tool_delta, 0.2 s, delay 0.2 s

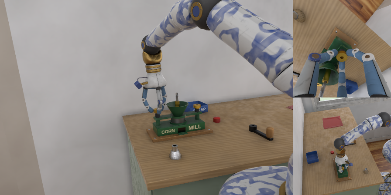R 22 256 854, 2 100 0, -29 1 96, 28, tips 0 -22 147, 19 11 147, -20 11 147. Base. Camera 369, -2 23 97, 100 8 0

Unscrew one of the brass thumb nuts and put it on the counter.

R499500500500500484482t500508497i491495497m509495497 B500500500
